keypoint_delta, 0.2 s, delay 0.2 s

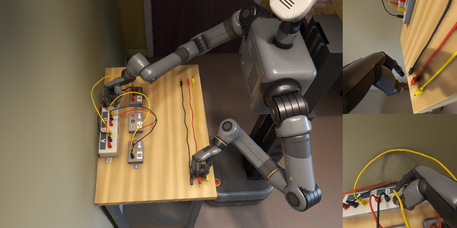R -244 1074 744, -10 78 -61, -91 17 37, 5, tips 19 31 123, 25 62 125, 6 44 75, -13 41 67. L 135 1138 440, -4 71 -71, 97 21 16, 7, tips 17 -30 124, 25 -63 125, 6 -44 75, -13 -41 67. Base. Camera 1187, 1 84 54, 100 -1 0

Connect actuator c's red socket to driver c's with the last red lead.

R543407486511532549502529551t498499501i500500500m500500500r500500500 L500500500496499499505501500t500500500i500500500m500500500r500500500 B500500500
